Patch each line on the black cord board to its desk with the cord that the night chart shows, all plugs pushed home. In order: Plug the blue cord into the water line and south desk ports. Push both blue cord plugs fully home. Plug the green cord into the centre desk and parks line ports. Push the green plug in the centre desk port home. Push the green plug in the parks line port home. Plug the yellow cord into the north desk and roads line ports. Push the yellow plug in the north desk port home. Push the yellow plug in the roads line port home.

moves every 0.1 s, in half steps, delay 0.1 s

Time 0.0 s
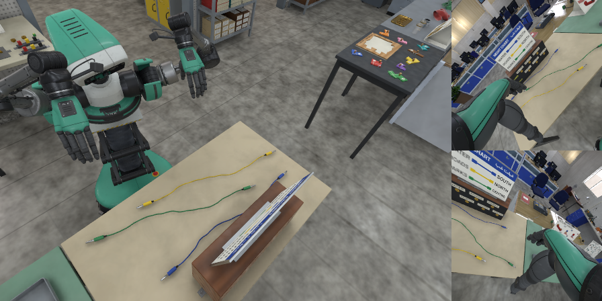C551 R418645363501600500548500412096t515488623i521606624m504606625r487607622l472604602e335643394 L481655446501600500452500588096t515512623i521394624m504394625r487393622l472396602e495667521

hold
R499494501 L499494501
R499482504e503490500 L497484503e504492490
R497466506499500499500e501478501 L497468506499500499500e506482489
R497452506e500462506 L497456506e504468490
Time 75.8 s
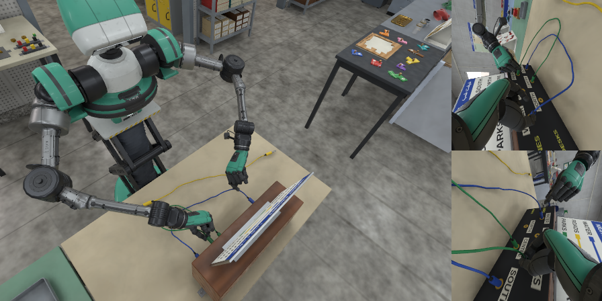C551 R506720324543579457571500571000t518537624i517550625m507545563r490542556l478542551e389672340 L538713374547576455569500572019t515477625i516429626m506456574r490460566l478461560e523664493

R493496502
R494496503
hold
Rt499508498i501491497r500501500
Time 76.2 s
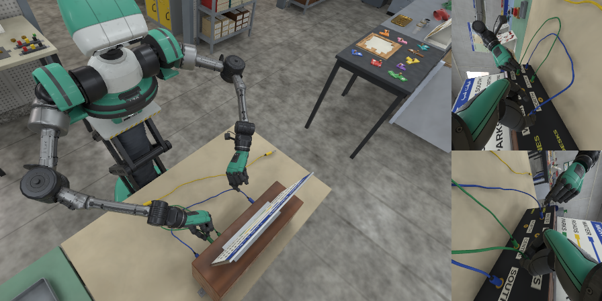C551 R506720324544578456571500570000t517538624i517551625m507545563r490542556l478542551e387670339 L538713374546576455569500572019t515477625i516429626m506456574r490460566l478461560e523664493

Rt500509497i502490496
Rt500510497i502489496
R494496503t500504498i501496498m500500502r500499502l500499501 L497498503
R493494504t499493499i499509500m500499507r500499504l501498505 L496496504
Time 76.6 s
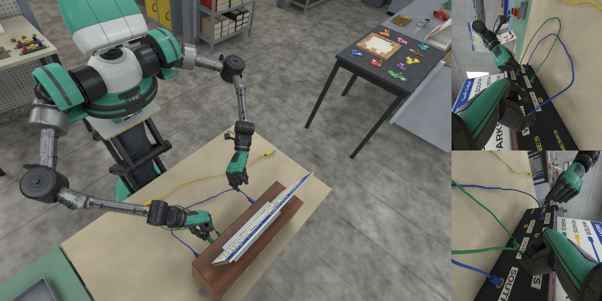C551 R506720324544578456571500570000t516538624i517551626m507545563r490543556l478542551e387671339 L538713374546576455569500572019t515477625i516429626m506456574r490460566l478461560e523664493

R489484509t499486500i498518500m500498508r500496507l501499506 L493492507
R486472514t499485501i498518500m500499505r500498508l501499507 L489484509
R475464523m500500502r500499505 L486472514
R465462533500502500500t500496500i500504500m500500502r500501503l500499503 L481464520
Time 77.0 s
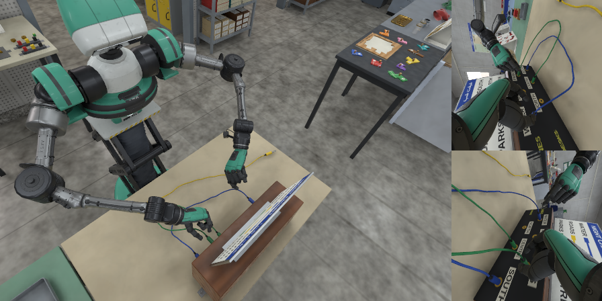C551 R503716326544578456571500570016t515525624i515569626m507543571r490540564l479540558e385669339 L537711375547576455569500572019t515477625i516429626m506456574r490460566l478461560e523663494

R454472542499512501500 L471466533e499478535
R449486548500522503500m499500502r500500501 L466474545500496500500e497478547
R451500545501532501500m499500502 L486490553501486501500
R458508535500536500500m500501502 L512506554501476501500
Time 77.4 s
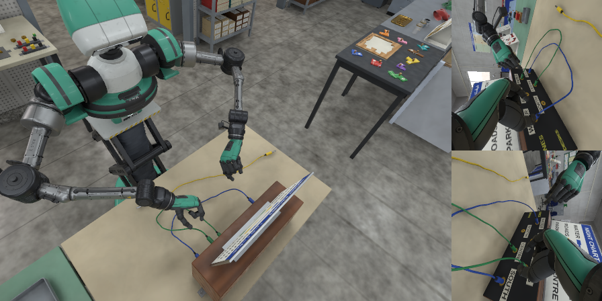C551 R494712334539578451578501563019t515523624i515571626m506543573r490540566l478539560e376666337 L531705382548576456568500573019t515477625i516429626m506456574r490460566l478461560e523659501

R465510528500540500500 L531516549501470501500
R468510525500540500500 L536520546500470500500
R467510526500540500500 L538520545500470500500
R467510526499540501500 L538518544500470500500
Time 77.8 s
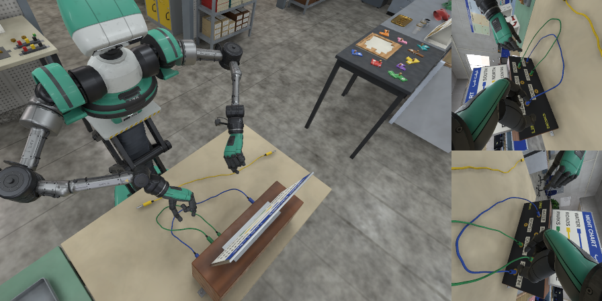C551 R486714340524578443592500540019t515523624i515571626m507544574r490540566l478539560e371670338 L537708393555576466552500585019t515477625i516429626m506456574r490460566l478461560e521658510

R467510526497540500500 L538516544500468500500
R468510528497540500500 L538516544500468500500
R467510526499540501500 L539516543501470499500
R467510526499540501500 L539518543503470500500
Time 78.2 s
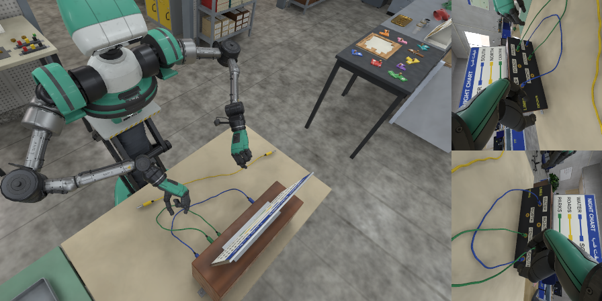C551 R479716345508578438599500513019t515523624i515571626m507544574r490540566l478539560e372675340 L545711402561577479532501595019t515477625i516429626m506456574r490460566l478461560e519659516

R467512523499540501500e527520509 L539518543501470501500
R467512526499540501500 L539518543500468500500
R467508526499540501500 L538518544500468500500
R467512526499540501500 L536518543501470499500
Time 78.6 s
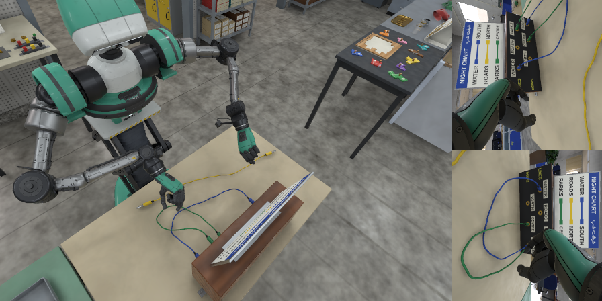C551 R472718349493578437599500489019t515523624i515571626m507544574r490540566l478539560e376680342 L552714410563577491515500599019t515477625i516429626m506456574r490460566l478461560e517659520

R467512523499540501500 L539518543501470499500
R467512523500540503500 L539518543501470499500
R467512523500540503500 L541516544500468500500
R468512525500538503500e534520516 L539516543500470500500
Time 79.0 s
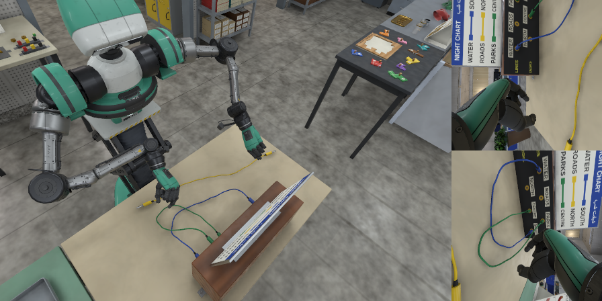C551 R464720354474578442591500459019t515523624i515571626m507544574r490540566l478539560e382686346 L561718421564577506491500600019t515477625i516429626m506456574r490460566l478461560e516659522

R475510520500530503500e534496502 L530514535500476500500
R482506513500522503500e537470488 L520510525500482500500
R495504520501514501500e553426471 L517508519500486500500
R492506520501514501500e571376460 L517508519501486499500
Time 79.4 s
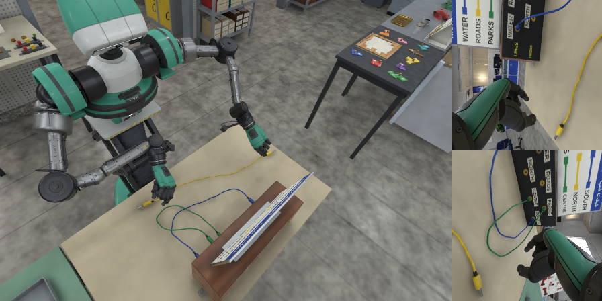C551 R459722358463577449582500442019t515523624i515571626m507544574r490540566l478539560e388685346 L566721428562577516475500597019t515477625i516429626m506456574r490460566l478461560e515660523

R477504506499524501500e572364469 L522510524501484499500
R465508502499534504500e561392489 L530514532500478500500
R462512513500540503500e561420506 L535524539500474500500
R462516522500540503500e558438514 L535534539500476500500
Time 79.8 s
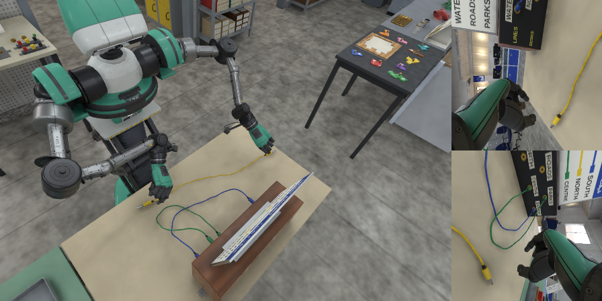C551 R454724361455577455571500429019t515523624i515571626m507544574r490540566l478539560e401663341 L571724434560577524463500593019t515477625i516429626m506456574r490460566l478461560e515660523

R464526521499538501500e551458519 L529546533500482500500
R468544519501528501500e541480520 L523550525500488500500
R472558518501518501500e536498520 L514550517500492500500
R479558513501510501500e532502519 L509542511
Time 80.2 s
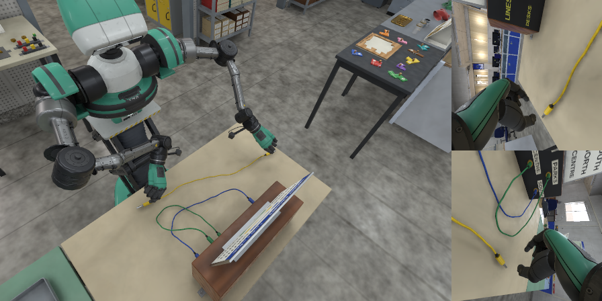C551 R447730366446577466553500415019t515523624i515571626m507544574r490540566l478539560e411654345 L577733440556577531452500588019t515477625i516429626m506456574r490460566l478461560e515662522

R489544509e524500515 L506528506
R496522504e513498507 L502514504
hold
hold
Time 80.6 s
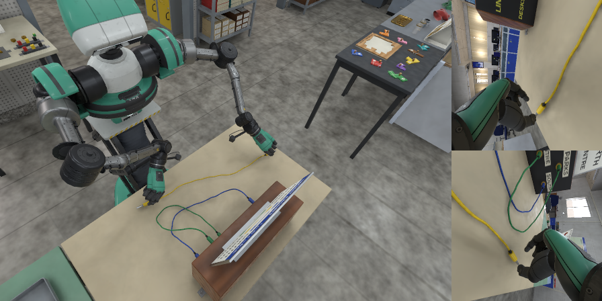C551 R445738367444576468550500414019t515523624i515571626m507544574r490540566l478539560e416654348 L578738442556577531451500587019t515477625i516429626m506456574r490460566l478461560e515665521

L500498500
R500502500 L500502500
R500516500 L502516504500502500500
R503530500500502500500 L500530508500504500500
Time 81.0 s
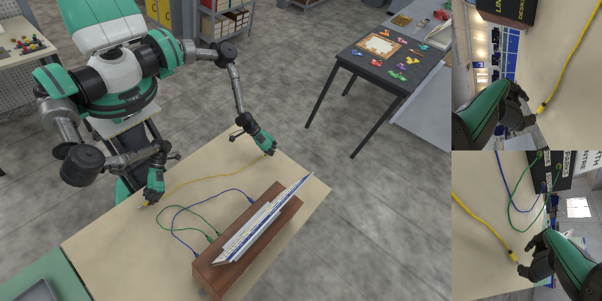C551 R445738367444577468550500414019t515523624i515571626m507544574r490540566l478539560e416654347 L578738442556577531451500587019t515477625i516429626m506456574r490460566l478461560e515665521

R503536500 L500538508500504500500e501504496
R503532500 L500538506
R500526500 L500528500
R500520500 L499522501
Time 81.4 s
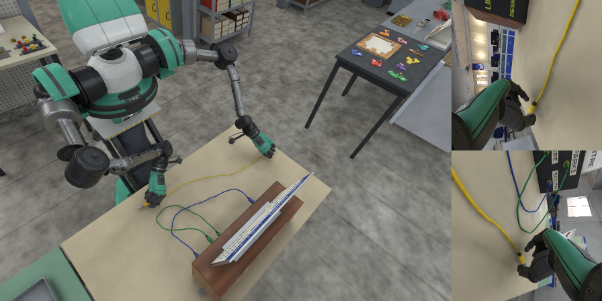C551 R445745367444576468550500413019t515523624i515571626m507544574r490540566l478539560e417658349 L578746443557577530453500588019t515477625i516429626m506456574r490460566l478461560e515666520

L500510500
R499506501
Lt502500500
Li500501500
Ri501499500 Lt503500500
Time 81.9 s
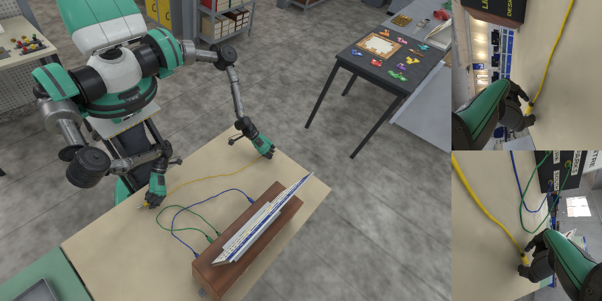C551 R445746367444576468550500413019t514523624i514571626m507544574r490540566l478539560e418660350 L578746443557576530453501588019t513477624i515430626m506456574r490460566l478461560e515667519

R499504499t501504501i501494500 L499506501t502495500i500506500
R499502499t501504500 L497502500
R499500499t501505500 L496500501t502494500i501507500
Rt501506500i501492500 Lt502494500i501508500
Ri501492499 Li501507500
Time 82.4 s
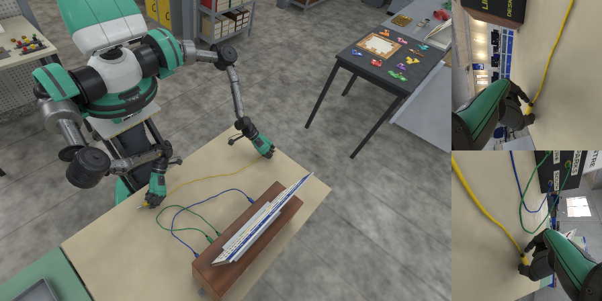C551 R445746367444576468550500413015t514527624i515569626m507544574r490540566l478539560e418660349 L577746443557577530453500588013t514473624i515434626m506456574r490460566l478461560e515667520

Rt500504500i501492499 Lt501496500i501508499
R499502501t500505500i501492500 Lt501495500i501508499
Rt501505500i501494500 Li501508500
Rt500505500i501493500 Lt501495500i501504500
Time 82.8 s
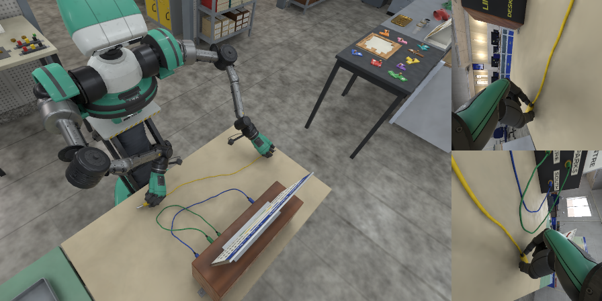C551 R445746367444576468550500413006t515532625i515562626m507544574r490540566l478539560e418660349 L577746443557577530453500588005t514468625i516441626m506456574r490460566l478461560e515667520

Rt500505500i501490499 Lt501495499i501505498m500500499
Rt500502499i501493498 Lt502490496i502510495m500500497r500500497l501500498
Rt501508497i502489496m500500499r500500499l501500499 Lt502484495i503515493
Rt502514495i503485494m500500497r500500497l501500497 Lt502486495m500500497r500500497l501500497
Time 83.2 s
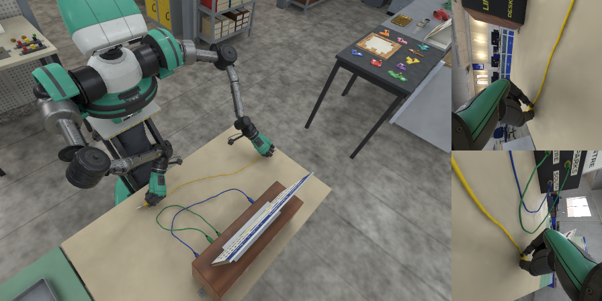C551 R445746367444576468550500413002t514534625i515559627m507544574r490540566l478539560e418660349 L577746443557577530453501588002t515467625i516443626m506456573r490460566l479461559e515667520

R497500500t503517494i503484493 L499500501t501486495i502516494m500500497r500500497l501500497
R497486500i503483493m500500497r500500497l501500497 L497488500m500500497r500500497
R500464500501498501500t502516495i503482493m500500497r500500497l501500497 L499470499501502501500m500500497r500500497l500500498
R504444496500488500500t501511497i502487496m500500497e491456489 L493448490500508500500t501490497i502511496m500500497r500500497l500500498
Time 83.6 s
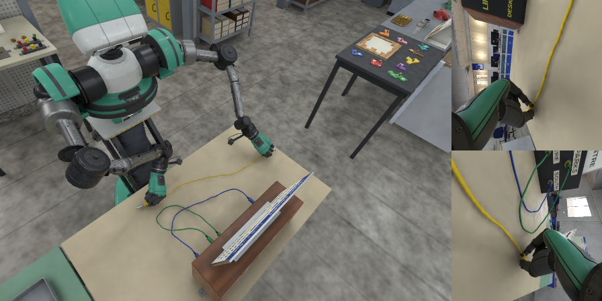C551 R445746367444576468550500413001t515535624i516558626m507544572r490540563l479539557e417659349 L577746443557577530453500588001t515466624i516443626m506456570r490460562l479461556e515666520

R508436491500476500500t501508498i502491497m500500497r500500497l500500498e488440486 L484436482500516500500t501493499i501507498m500500497l500500498
R510432487500466500500m500500497r500500497l500501498e481432485 L475428471500524500500m500500497r500499498l500499498
R511432486500462500500i501491497m500500497r500501498e473432482 L471424464500532500500
R512430484500460500500m500500497l500501499e467432485 L467422454500536500500t501492498r500498499l500499499
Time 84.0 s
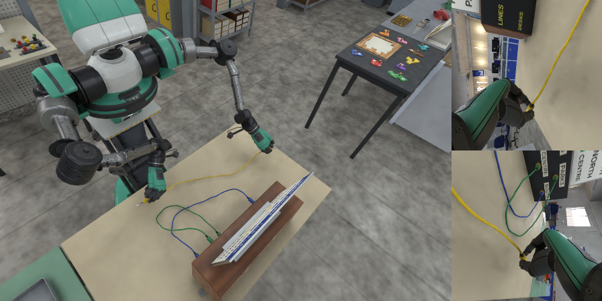C551 R447733365449577460562500421002t515534625i516558626m507544568r490540559l479539554e415649346 L575734439559577525462500593003t515467625i516443626m506456566r490460559l479461553e515661524

R514432483500460500500e460434487 L462428453500536500500l500499500
R515436481500460500500r499502499l500501500e452434484 L459440444500536500500
R517442480500460500500t501511497i502490497e446438487 L452452437500536500500
R518458476501460501500t501513496i502488496m500501499l500501499 L445474428499536501500
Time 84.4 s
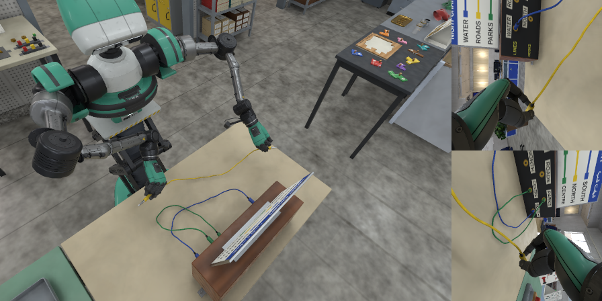C551 R450721362461577449579500439002t515534625i516558626m507544565r490541558l479540553e407635343 L569721431564576511483500599002t515467625i516443626m506456565r490458558l478459553e514656526

R525466471500460500500t501514496i502487496r500501498e432468482 L443480421499534501500
R526482467500460500500t501515495i502485495m500501499e427504477 L442494419500532500500t501491497i502509497
R529492464501460499500t502516495i503483495m500500499l500500499e417526473 L440496418500532500500t500493498i501508498
R532492461501460499500i503483494e415534476 L443490418499532499500
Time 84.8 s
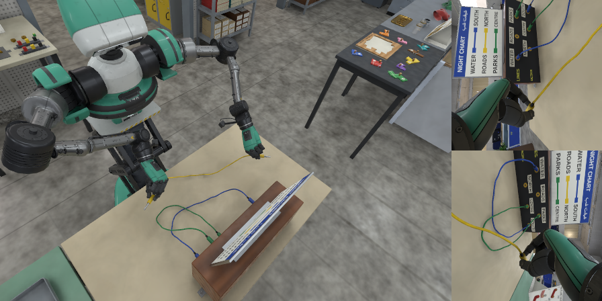C551 R455713357476576440593500463002t515535625i516558626m507545564r490543557l478541552e394630340 L558716415564577496507500600002t515467625i516443626m506456565r490458558l478459553e517659521

R529502461501460499500e413544478 L440500421500532500500t501493498
R529498461501460499500e415542488 L442496419499532501500
R529500461501460499500e421542493 L442496419499532501500i501508497
R532496458501458499500e434528500 L442494419500532500500t501492498
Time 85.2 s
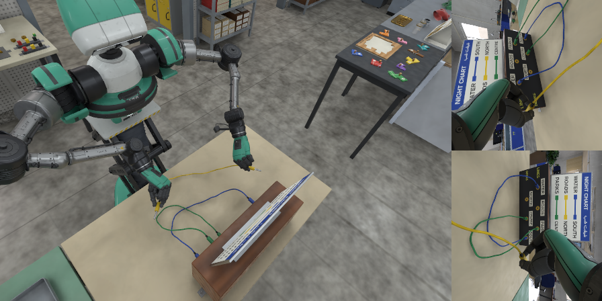C551 R461712349493576436599500490002t515535625i516558626m507545563r490543556l478541551e378637336 L546715398562576482529499596002t514467625i516443626m506456565r490458558l478459553e520662510

R532498458501458499500 L442496419500532500500i501507497
R532496458501460499500e458510504 L443496418499532501500i501508497
R530498460501460499500e469506503 L446500420499532501500t501490497i501509497m500500499r499499499l500500499
R529500458501460499500e477500503 L456514427499528499500t501488497i502510497l500499499
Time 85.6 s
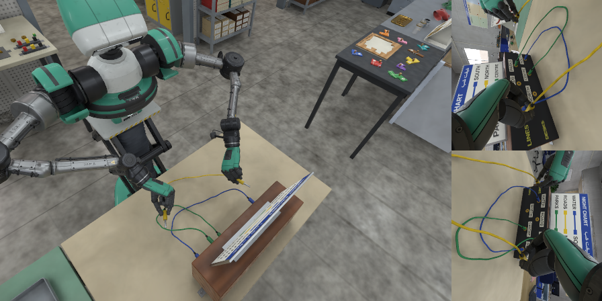C551 R469711340513576437598501522002t515535625i516558626m507545563r490543556l478541551e367640336 L533715379555577467552500586003t515467625i516443626m506456565r490458558l478459553e523663497

R529500458501458499500e492498503 L470534438500524500500t501487496i502512496m500499498
R532498458503458500500e500492500 L488548455499518501500t501486496i502514495r500499499
R532498461503460500500e518478501 L502554469499512501500t502485495i503515494l500500499e495512476
R529500470501466501500e534460502 L508552483i503515494
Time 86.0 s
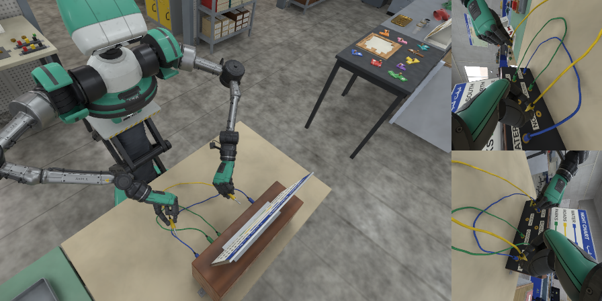C551 R476711332530577444588501548002t515535625i516558626m507545563r490543556l478541551e364639336 L527720365548577458565500576002t514467624i516443626m506455563r490457557l478458552e523665484

R525498471499476499500e541456503 L511538488499504499500t502486496i502513495r500500499
R521502470499484499500t502514495i502486495m500500499e528488499 L508534494t502488496i501512495
R521502473499486499500t501510497i501490497e508526494 L508532494t501492498i500508498
R522508474500482500500t501509498i501492498m499500500e503562491 L507538493500502500500t502493498i501507498m500501501r500500501l501500501
